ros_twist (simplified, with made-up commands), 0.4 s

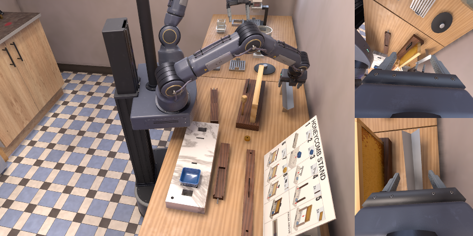R 645 -5 133, 11 46 -88, 97 -25 -1, 78. L 451 372 339, 11 -44 -89, 97 23 0, 93. Base. Camera 106 -1154 981, -2 75 -66, 100 -3 -6

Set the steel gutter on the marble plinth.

right_twist: {linear: {x: 0.010, y: 0.044, z: -0.080}, angular: {x: -0.01, y: -0.01, z: 0.00}}
right_gripper: {position: 0.078}
left_twist: {linear: {x: 0.000, y: 0.000, z: 0.000}, angular: {x: 0.00, y: 0.00, z: 0.00}}
left_gripper: {position: 0.093}
cmd_vel: {linear: {x: 0.000, y: 0.000}, angular: {z: 0.000}}
